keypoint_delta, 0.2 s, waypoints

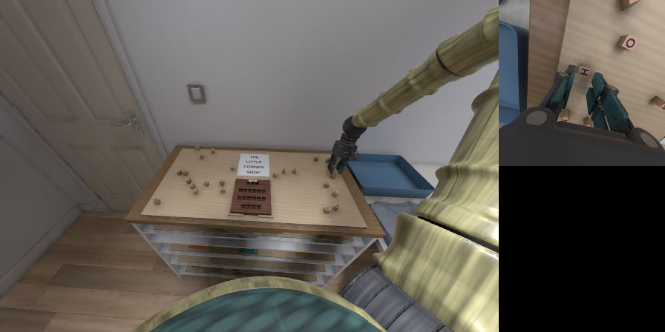R 429 555 619, -1 100 -1, -100 -1 6, 30. Head -22 41. Camera 620, 0 66 75, 100 0 0

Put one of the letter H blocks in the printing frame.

R501502501500501500500501500 E501500
